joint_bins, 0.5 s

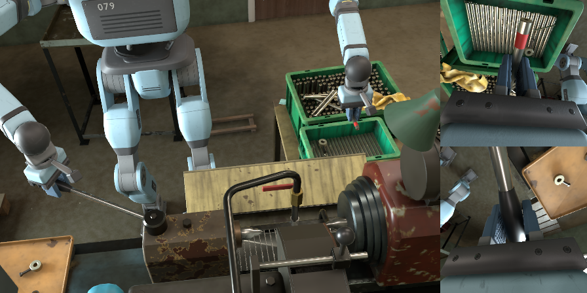R joints 97 22 -109 67 -77 78 -23, 745 -172 446, -1 1 -100, 91 -42 -1, 27. L joints -9 78 -1 96 75 -79 6, 455 678 316, 4 3 -100, -1 -100 -3, 11. Torso joints 482. Camera 1526 246 1325, -70 0 -71, 7 99 -7

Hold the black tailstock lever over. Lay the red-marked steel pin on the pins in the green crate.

128 128 128 128 128 128 128 0 118 110 120 108 119 146 120 0 128
